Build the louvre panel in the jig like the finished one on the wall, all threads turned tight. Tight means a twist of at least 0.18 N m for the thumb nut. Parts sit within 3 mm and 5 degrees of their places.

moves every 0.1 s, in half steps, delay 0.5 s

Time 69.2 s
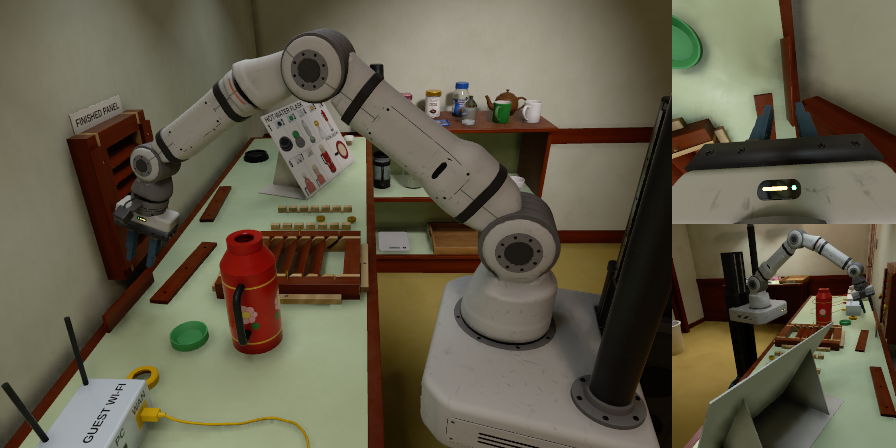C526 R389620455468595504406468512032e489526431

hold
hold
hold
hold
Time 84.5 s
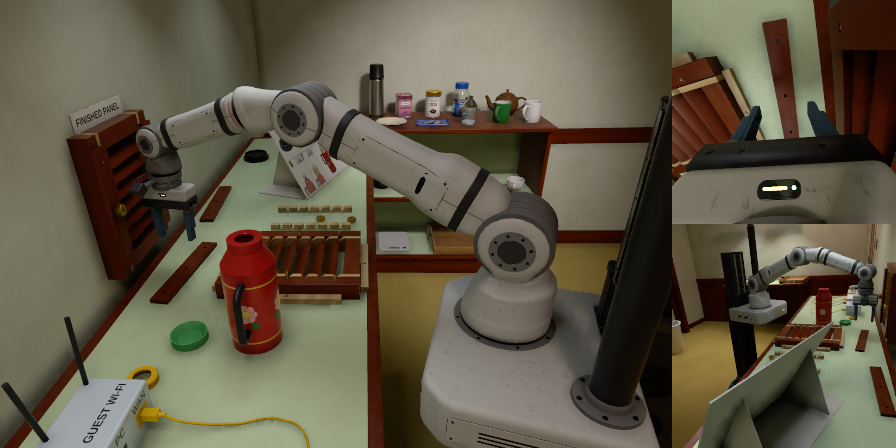C526 R403622489500600499402500521066e485546450

hold
hold
hold
hold
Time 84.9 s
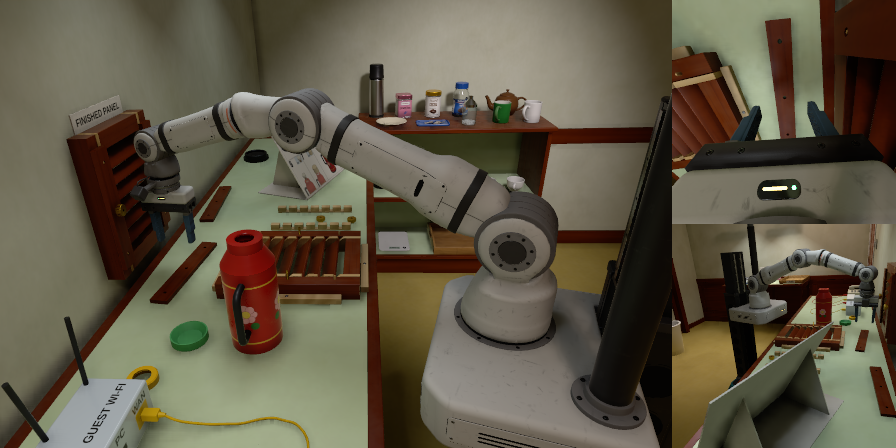C526 R403623489500600500402500518066e485546450

R500520500500500500488
R500544502
R502566502
R502574500
R502568498
R500556500
R500544500
R500532500
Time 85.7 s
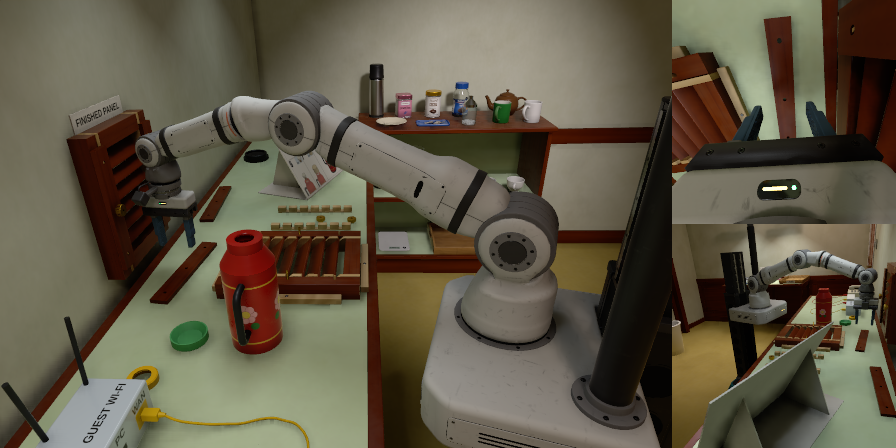C526 R403629490500600500402500518054e483549451

R500518500
hold
hold
R502498500500500500460
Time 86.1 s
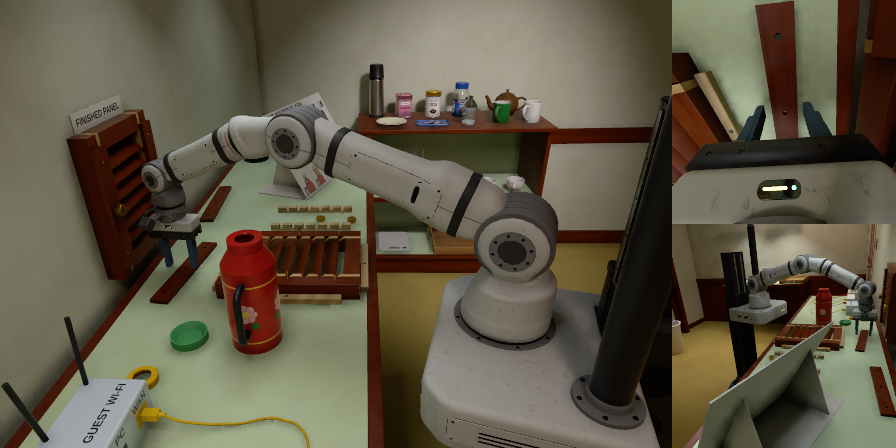C526 R403644490500600500402500518054e482555452

R502500500500500500460
R500500500500502500460
R500498500500502500460
R500498500500500500460
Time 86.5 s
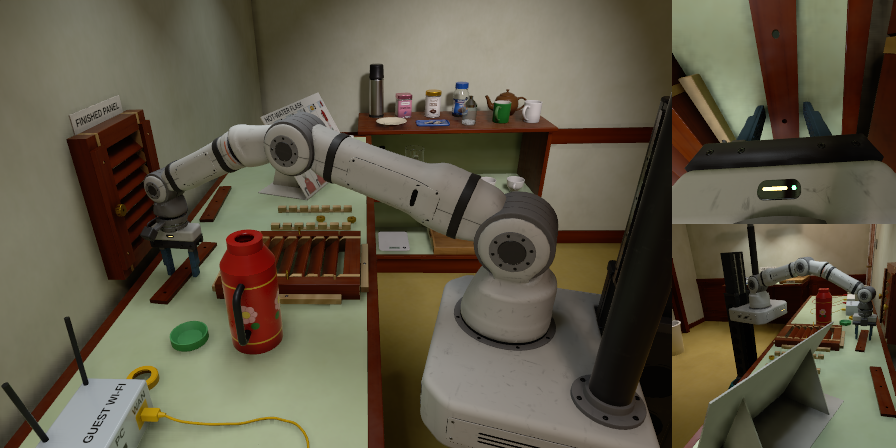C526 R403646490500600500402500518054e481557452

R500498500500500500490
R500498500500500500490
R500500498500500500490
hold
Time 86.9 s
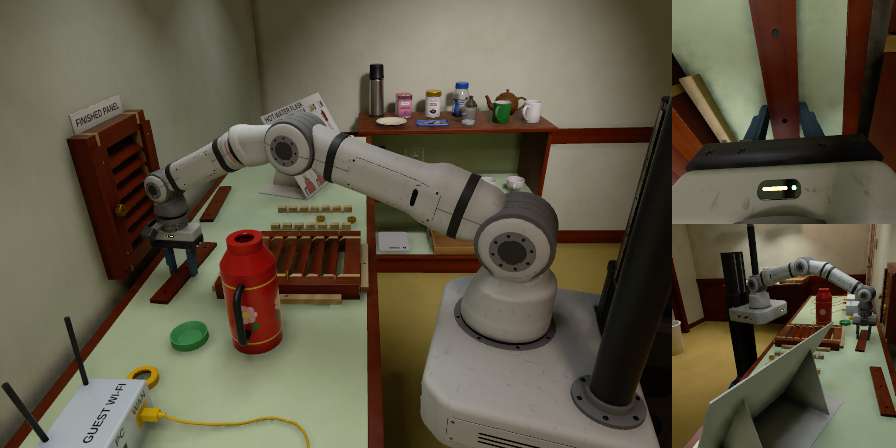C526 R403646490500600500402500519041e481557452

hold
R502498500
hold
hold
hold
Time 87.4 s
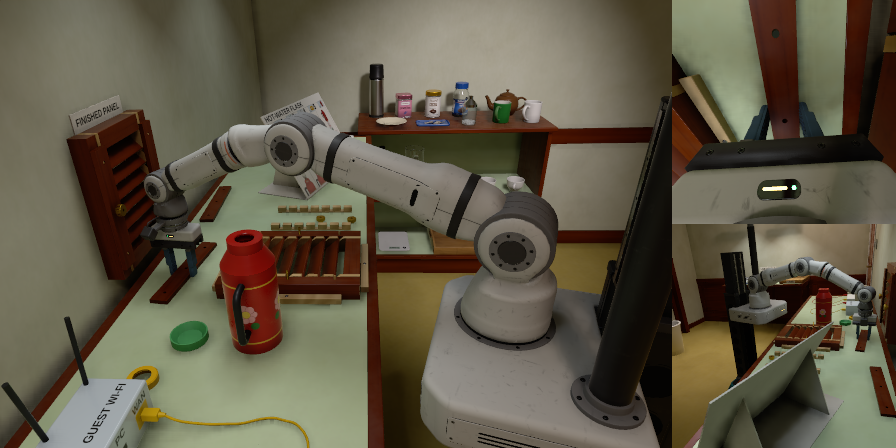C526 R403646490500600500402500519041e481557452

R500472500
R500444500500504500500
R506428499502516500500
R515434499500530500500
R533446498500536500500
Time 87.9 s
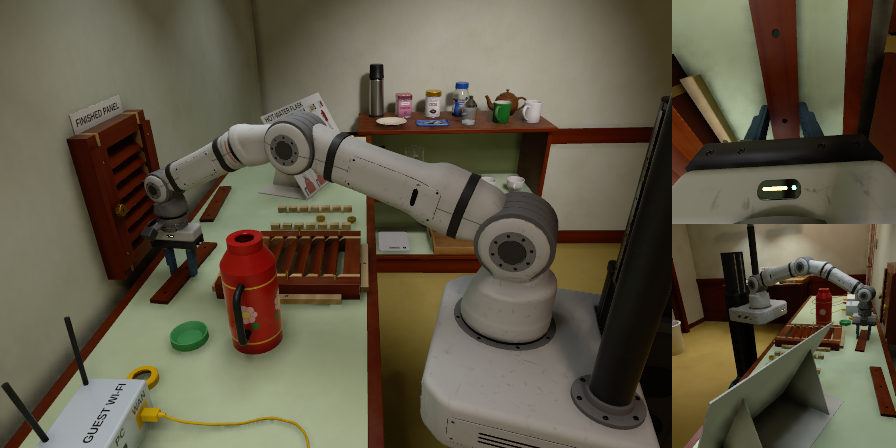C526 R403646490500600500402500519041e481556452

R549462497500538500500
R560476495500538500500
R564486496500538500500
R566492497500538500500
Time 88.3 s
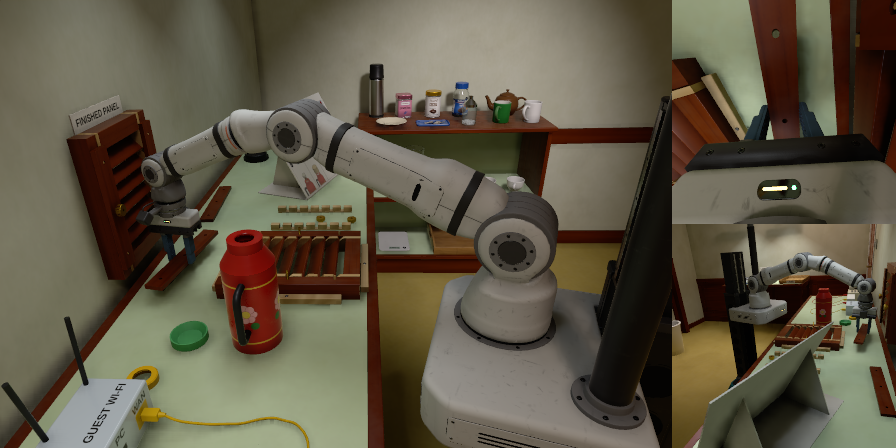C526 R405632489500600500406500533041e484548451

R566492495500538500500
R566492495500538500500
R566492497500538498500
R566492497500538498500
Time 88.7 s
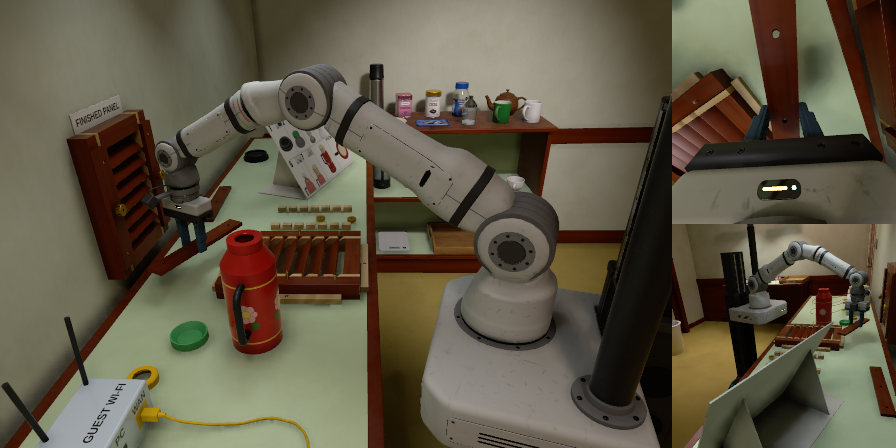C526 R416628489500600500417500556041e492533449

R566492495500536500500
R566490495500536500500
R566490497498538500500
R566492497498538500500
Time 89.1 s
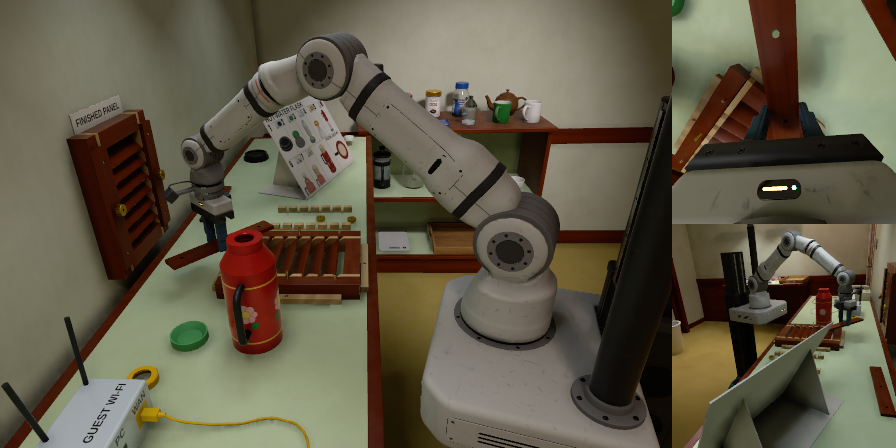C526 R432626488500600501439500579041e500521448

R566494497500538500500
R566492495500538500500
R565494492500538498500
R560502483500536498500
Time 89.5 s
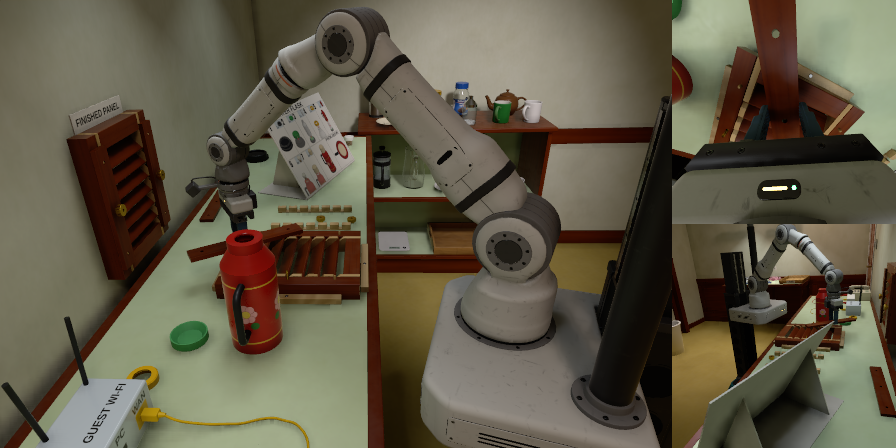C526 R446625487500600500463500593041e509513447

R550510475500532500500
R532514472500522500500
R516518472500512500500
R504512480
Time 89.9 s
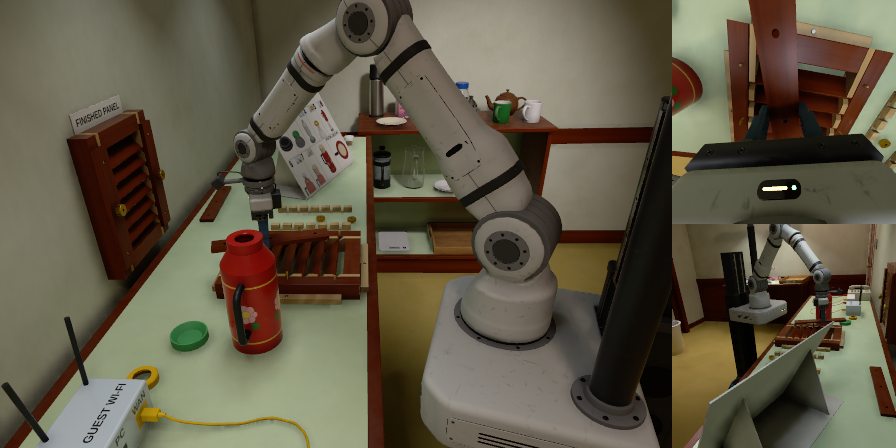C526 R459624485499600500488500599041e517506445

hold
hold
hold
hold
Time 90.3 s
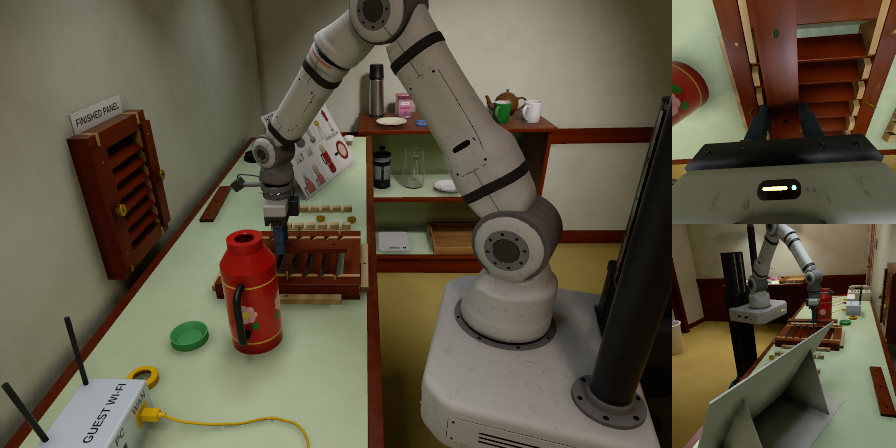C526 R466627480499600500505500600041e520503443

hold
hold
hold
hold
R501502476
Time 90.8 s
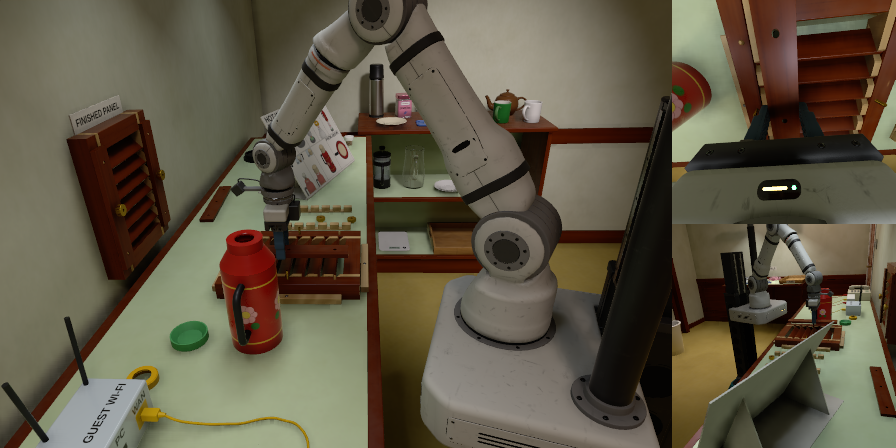C526 R466627479499600500505500600041e520503443

R499504453500502498500
R499504443
R498506449
R500510467498500500500
R501514484
R499516496
R500514500
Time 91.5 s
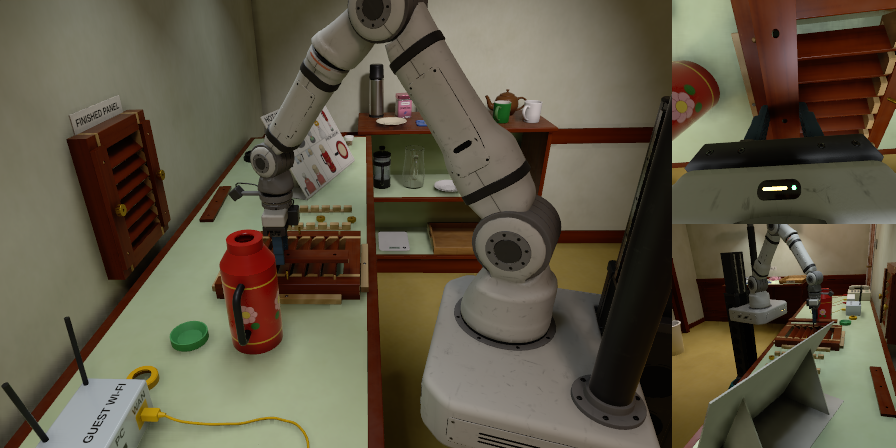C526 R466629470500600501506499600041e519501439

R500508500
hold
hold
R500508500
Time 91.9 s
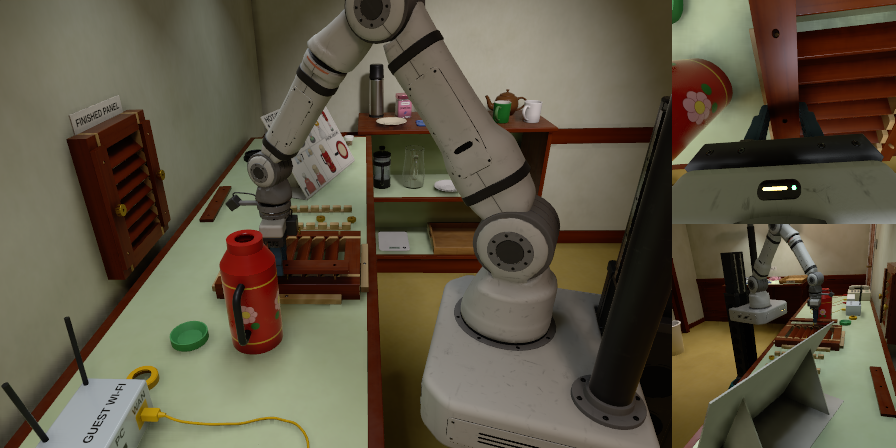C526 R466631466500600500506500600041e518502438

R500518500
R500522500
R500518500
hold
R500502500
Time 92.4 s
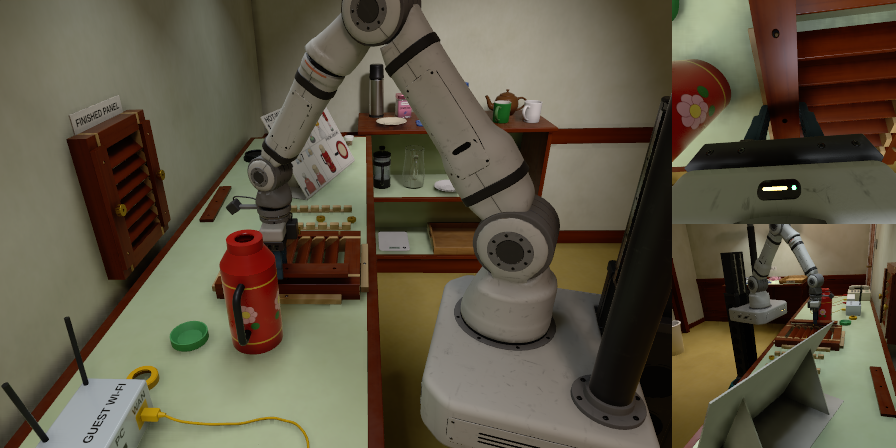C526 R466632466500600500506500600041e517503438

hold
hold
R500500500500500500511
hold
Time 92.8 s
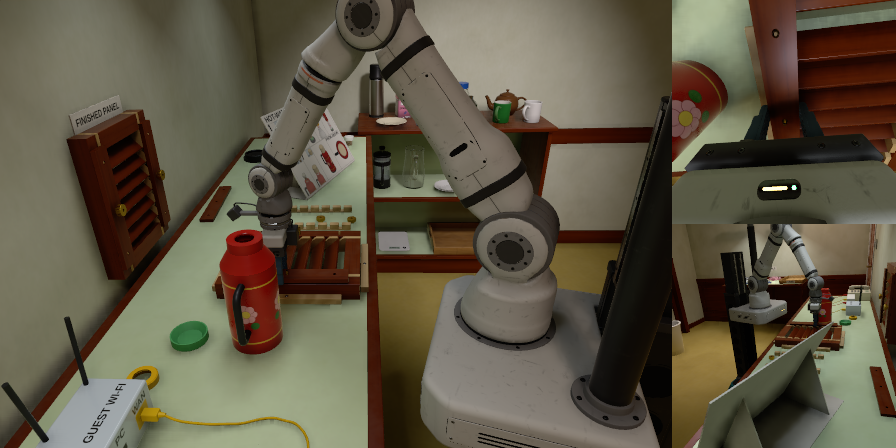C526 R466637466500600500506500600041e515505439

hold
hold
hold
hold
R500474500500496500500
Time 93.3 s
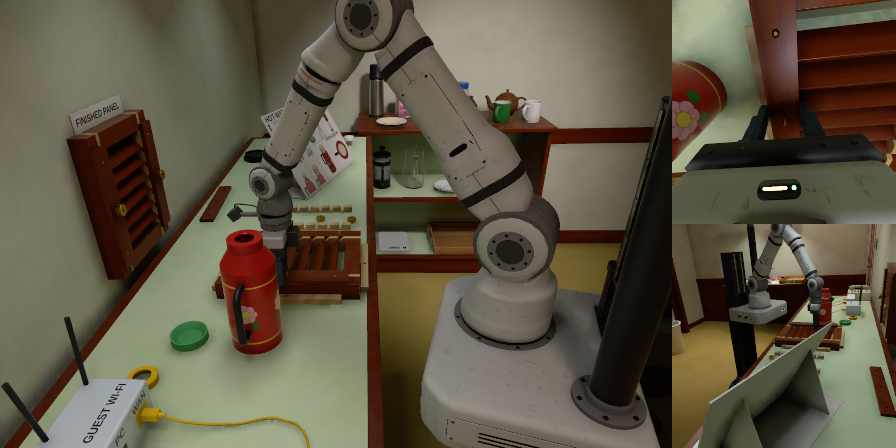C526 R466637466500600500506500600052e515505439

R502446502500492500497
R506436509500480500500
R512442523500468500500
R517462540500462500500
R524480554500462500500
R529494561500462500500
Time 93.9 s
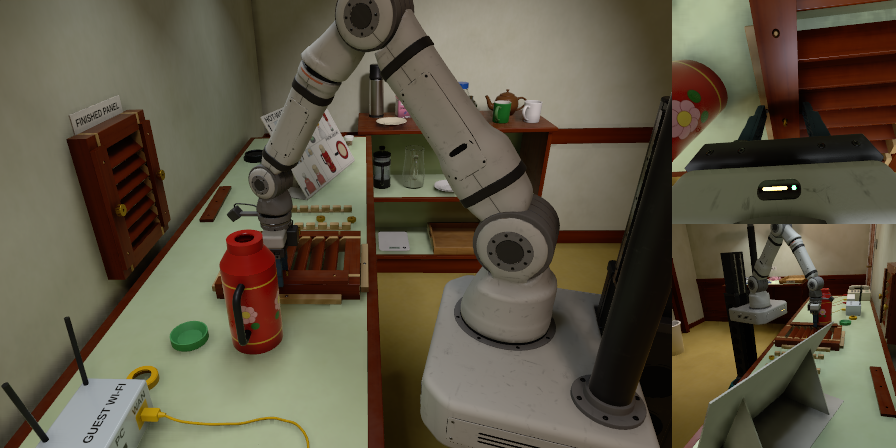C526 R466633466500600500504500600052e518502438

R529502561500462500500
R529504561500462498500
R529504563500462498500
R529504563500460500500
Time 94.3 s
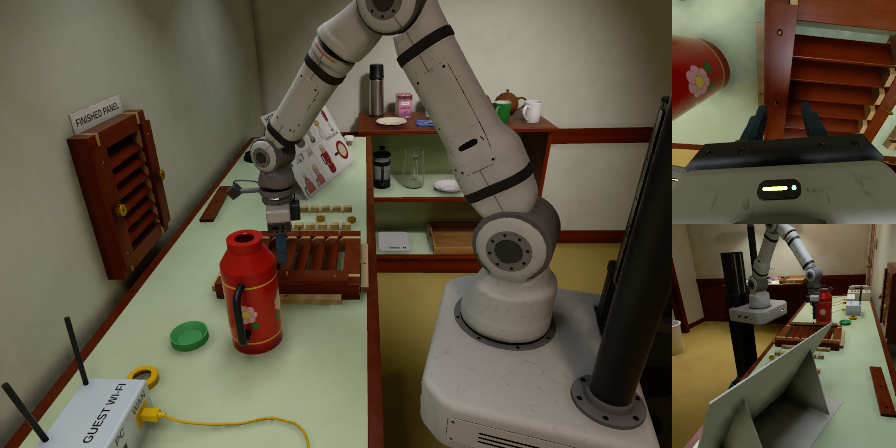C526 R469623472500600500481500598049e524499439

R529504561502460500500
R529504561502462500500
R529502563500462500500
R529504563500462500500
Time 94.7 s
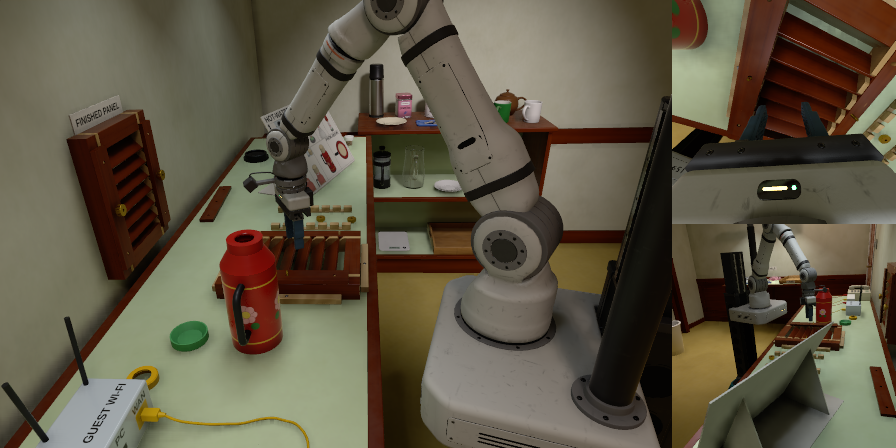C526 R476623487500600500451500587049e526500445

R529504561500462500500
R529504561500462500500
R529504563502462500500
R529504561502460500500
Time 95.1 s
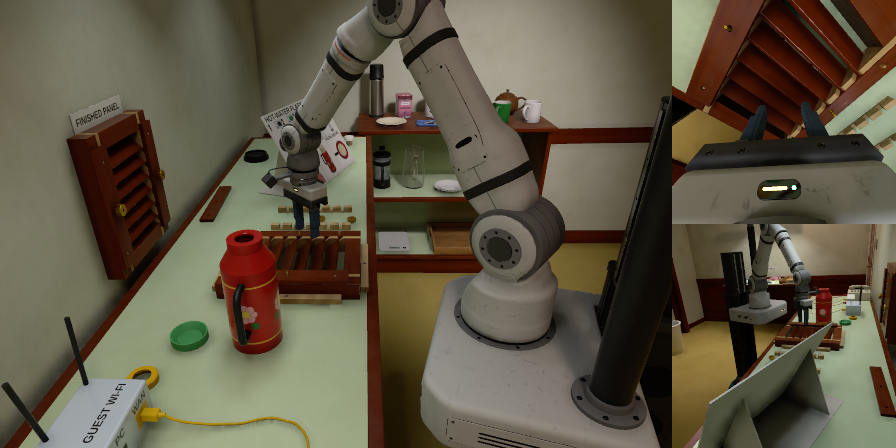C526 R481624499500600500431500572049e528502452

R529502561500460500500
R529504561500462498500
R529504563500462498500
R527504560500462500500
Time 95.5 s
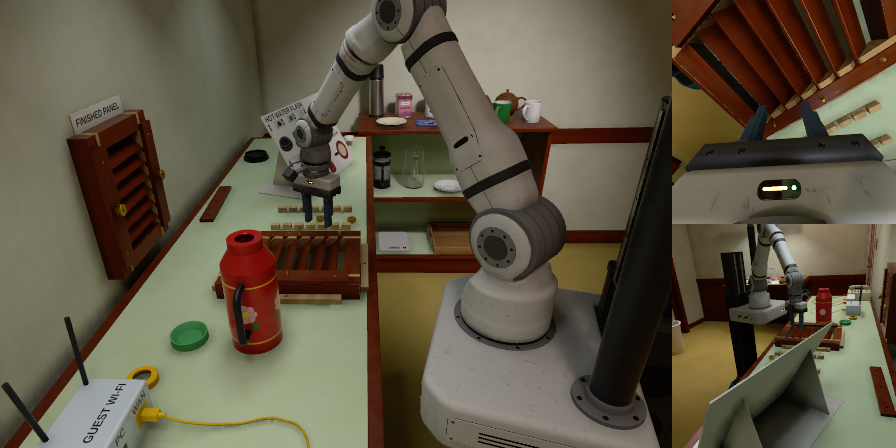C526 R487625512500600500413500550049e530505459

R529504561502462500500
R529504561502462500500
R529502563500462500500
R529506563500462500500
